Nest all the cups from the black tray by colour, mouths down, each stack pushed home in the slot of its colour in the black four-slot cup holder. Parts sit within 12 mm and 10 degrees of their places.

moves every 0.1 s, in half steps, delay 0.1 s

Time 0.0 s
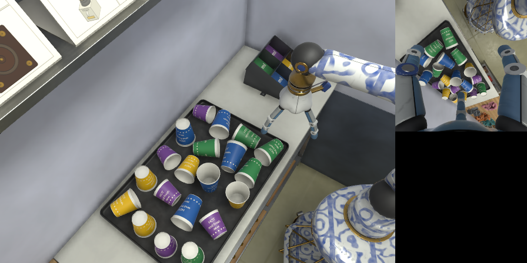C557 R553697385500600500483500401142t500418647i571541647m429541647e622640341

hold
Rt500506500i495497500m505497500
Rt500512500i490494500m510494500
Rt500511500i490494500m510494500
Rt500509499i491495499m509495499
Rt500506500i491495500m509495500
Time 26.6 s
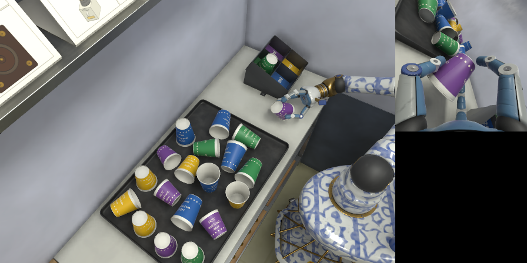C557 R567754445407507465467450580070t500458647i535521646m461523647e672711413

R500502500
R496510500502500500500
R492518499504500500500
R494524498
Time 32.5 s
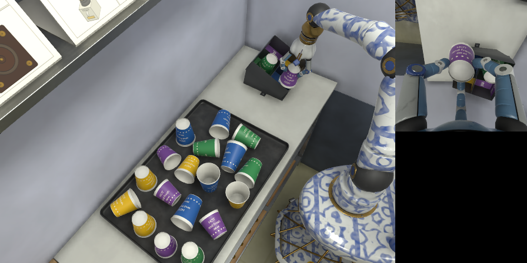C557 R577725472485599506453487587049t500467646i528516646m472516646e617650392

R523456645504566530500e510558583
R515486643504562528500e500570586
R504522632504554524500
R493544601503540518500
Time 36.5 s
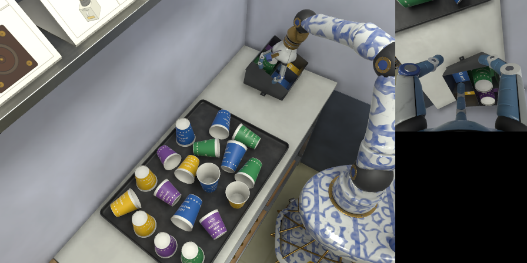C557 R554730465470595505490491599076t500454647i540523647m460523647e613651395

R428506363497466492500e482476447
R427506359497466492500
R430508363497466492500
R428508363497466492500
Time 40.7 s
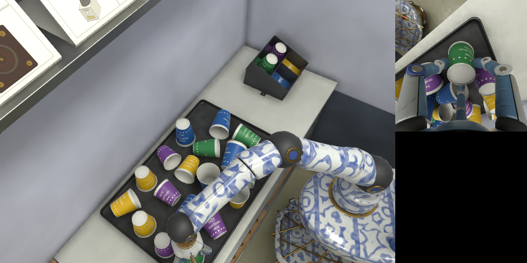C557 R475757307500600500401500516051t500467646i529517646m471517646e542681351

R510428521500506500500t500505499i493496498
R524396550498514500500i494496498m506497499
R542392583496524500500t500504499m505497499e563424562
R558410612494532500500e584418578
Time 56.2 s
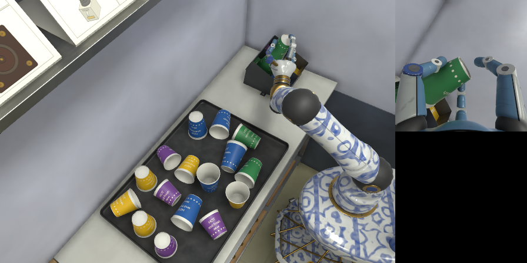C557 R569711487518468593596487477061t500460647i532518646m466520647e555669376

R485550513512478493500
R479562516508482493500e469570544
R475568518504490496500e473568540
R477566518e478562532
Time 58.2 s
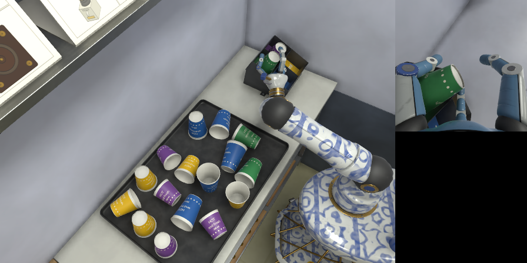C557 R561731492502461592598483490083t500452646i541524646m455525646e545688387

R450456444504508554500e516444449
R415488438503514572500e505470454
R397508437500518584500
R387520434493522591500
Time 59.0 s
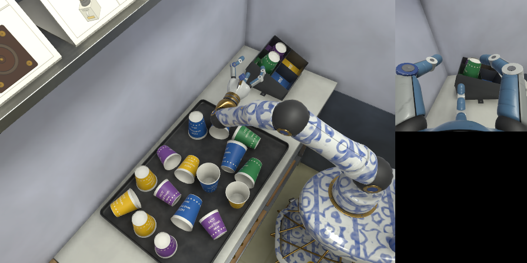C557 R531724466552498585559573466081t500452646i541524646m457525646e548675372

R387520432463532599500
R391518436457532595500
R397518441453528592500
R402518443448526588500
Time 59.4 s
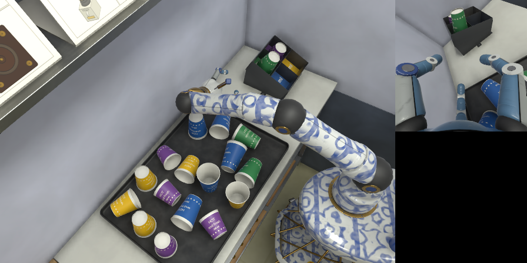C557 R507729450550557565490579439081t500452646i541524646m457525646e548678376

R408520447446522584500
R418526454449518574500
R435530463456514561500
R456532475469510540500
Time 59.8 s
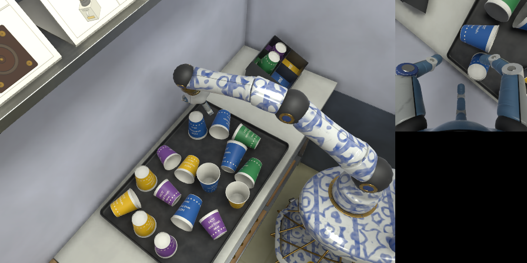C557 R486735437513594531444533424081t500452646i541524646m458524646e552676384

R477530488482506523500
R492522497
hold
R502502500
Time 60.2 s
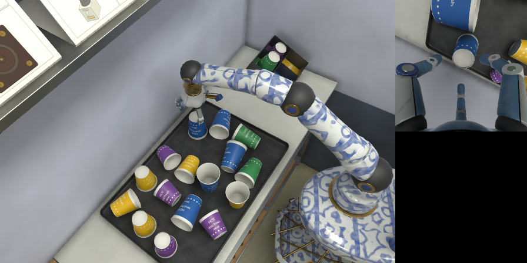C557 R479740433495598517436509424081t500452646i541524646m457524646e555674387

hold
R500502500
R498512502
R498526502500498502500
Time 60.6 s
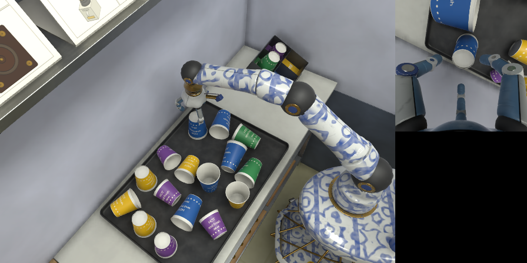C557 R479741433494599516436509424081t500452646i541524646m458524646e556674387

R498540500
R500546500t500503500i498498500m503499500
R500546500t500508500i493496500m507496500
R500542500t500512500i490494500m510494500
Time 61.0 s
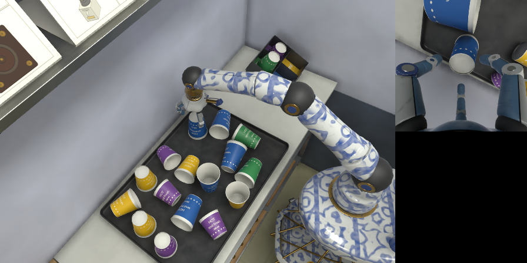C557 R478747433493598516436508423081t500452646i541524646m458524646e555675388

R500532498t500507500i494497500m507496500
R500520500i495497500m505497500
R502508500t500501500i499499500m501499500
hold
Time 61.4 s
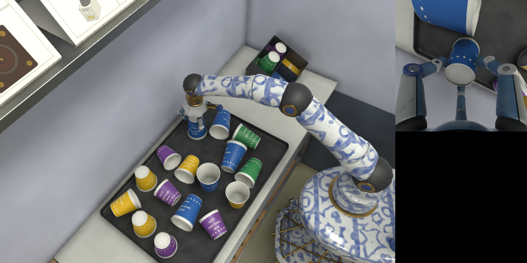C557 R478755433493598516437508423061t500462646i533519646m467519646e554677389

R500500500t500504499i496498499m504497499
Rt500507499i491495498m509495498
Rt500509498i489494497m511494497
hold
R500488500t500506499i492495498m508495498
R500468500t500505499i493496499m507496499
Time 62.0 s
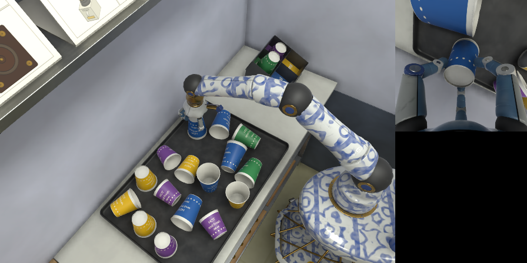C557 R478756433493598516436508423056t500464646i531518646m469518646e554676389

R514438505498506500500t500504499i494496499m506496499
R537406515496514502500m505497499
R570390531496528506500i495497498
R606392544495544508500t500503499
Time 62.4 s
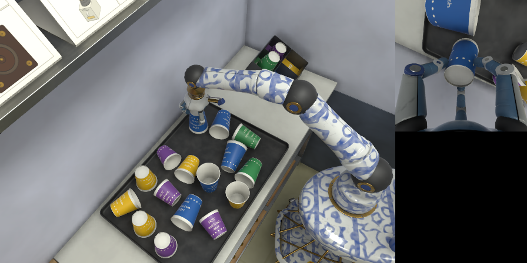C557 R482743435493599515433507426055t500464646i531518646m469518646e558672388

R630418555493554509500
R643450560491560511500i496498499m504498499
R643476560491562513500
R647488559493564515500
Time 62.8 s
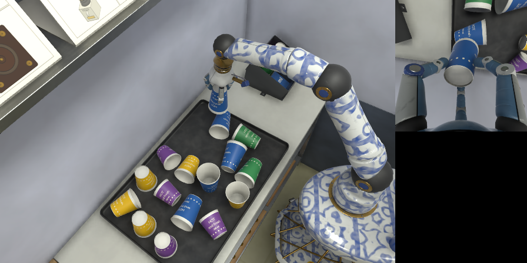C557 R507726445491599514411498455055t500464646i531517646m469518646e576657386

R647492557493566515500
R644492555493566515500
R645494557493566517500
R644494555495566518500
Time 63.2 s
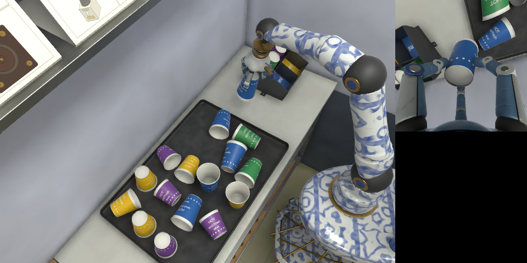C557 R537724457486598515401486501055t500464646i531517646m469518646e592649383

R644494553495568518500
R642494554495570520500
R628508553497566520500
R602526549499556518500
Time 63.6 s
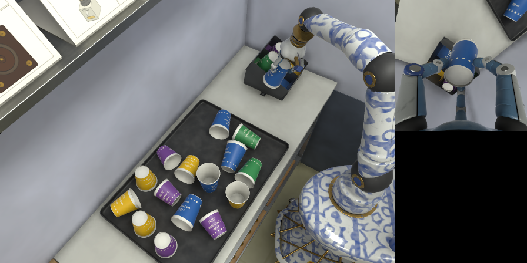C557 R567723470480596519417473549055t500464646i531517646m469518646e602646381

R565538539499540512500
R530538526498522506500
R507528514500508502500
R500512506502502500500
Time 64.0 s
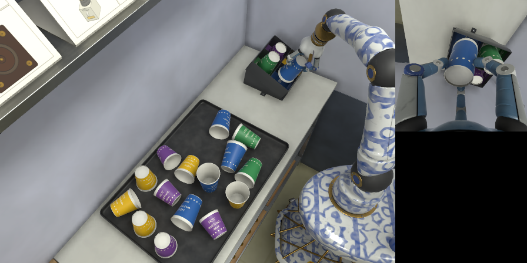C557 R583729478477594524439466572055t500465646i531517646m469518646e605647385

hold
hold
hold
R492514501500502496500
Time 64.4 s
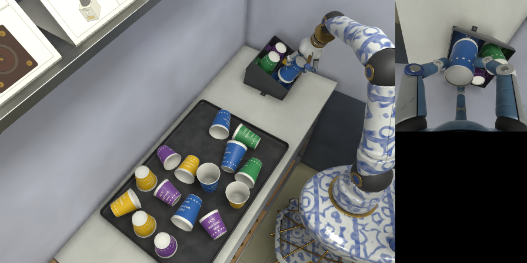C557 R583731479477594525440466572055t500465646i531517646m469517646e604647386

R484530505501506492500
R479546510501506490500e485510519
R479552512501506492500
R481552511
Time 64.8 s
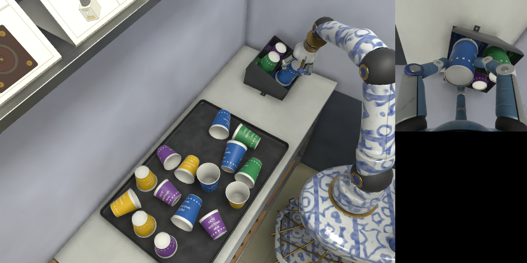C557 R580738481483595526441469574055t500465646i531517646m469518646e602649388

R483546509t500502500i497498500m503499500
R487534509500500500500t500501500i499499500m501500500
R490522507t500499500i501500500m499500500
R494512504t500498500i501501500m499500500
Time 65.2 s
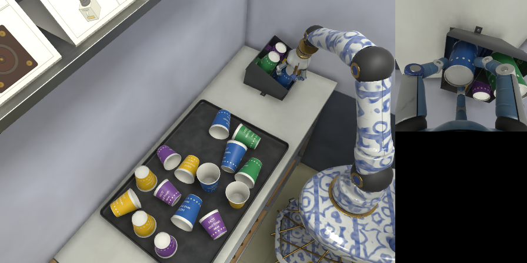C557 R576747483484595526441470575055t500464646i531517646m469518646e599652393

R498508502t500498500i502501500m498501500
Rt500497500i502502500m498501500
Rt500494500i505503500m495503500
Rt500492500i507504500m493504500
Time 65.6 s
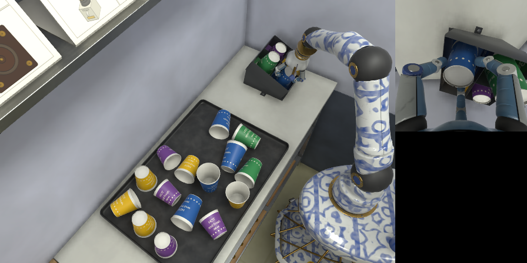C557 R576749483484595526441469575060t500462646i533519646m467519646e599653395

Rm494504500
R500496498
R506480496i502501500
R513462489
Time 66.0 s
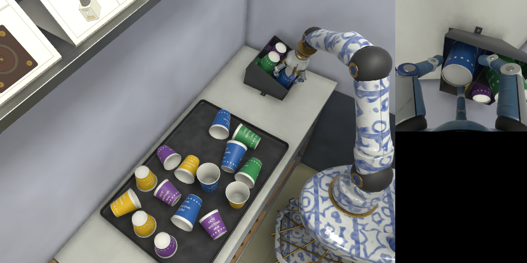C557 R576748483484595527441469575075t500454646i539522646m461523646e599653394

R512452479500498500500
R502452468500494500500
R472468446498484500500
R442486422496474500500t500497500i503502500m497502500
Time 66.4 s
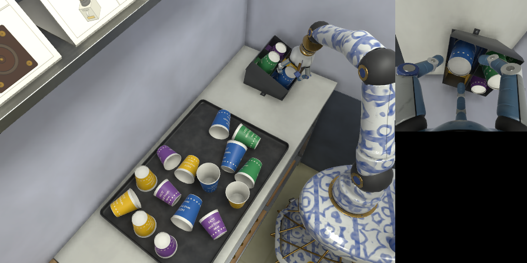C557 R577739477483595527439469573076t500454646i540523646m460523646e601649388

R419496402496466500500t500492500i508505500m492504500
R408496389496462500500t500487500i512507500m488507500
R405496385496460500500
R403496383496460500500
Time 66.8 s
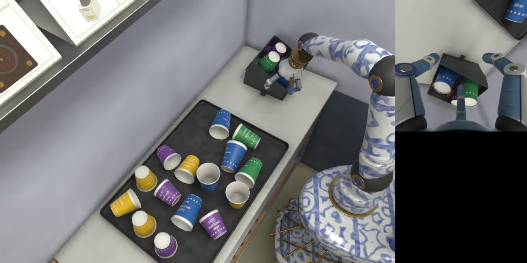C557 R560737456478595520423470556096t500444646i549528646m452528647e602644376

R403496383496460500500
R403494385496460500500
R401494385496460500500
R401496383496460500500
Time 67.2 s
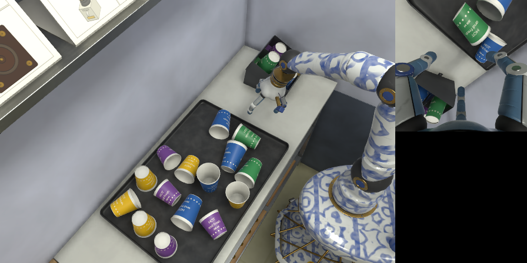C557 R539736431474596511410471532103t500441646i552530646m448530646e603642367

R403496383498460500500
R403496385498460500500
R401496385496460500500
R401496385496460500500
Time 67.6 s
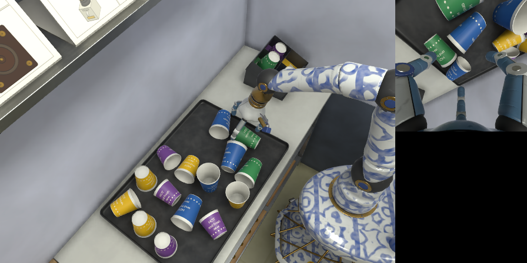C557 R519736406473596503404472505103t500441646i552530646m448530646e600642364

R401496383498460500500
R403496385498460500500
R412504396498464502500
R425512411498470502500
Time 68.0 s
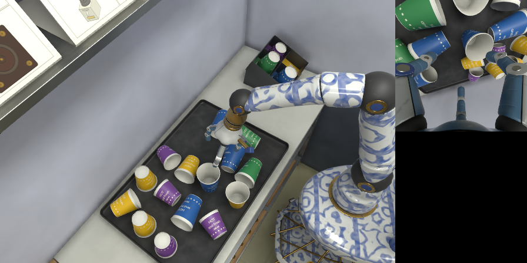C557 R499735381474596494406473478103t500441646i552530646m448530646e590645365

R452520443498480502500
R474522470
R491516489500496502500
hold
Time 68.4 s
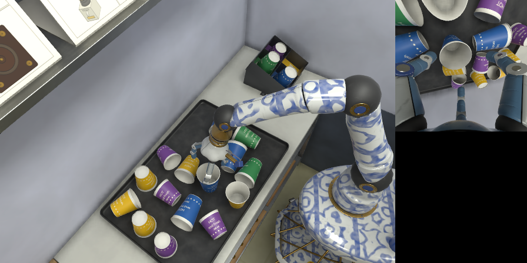C557 R490739370474596490410473467103t500441646i552530646m448530646e581648366

R500500500500500500500
hold
hold
R500514504
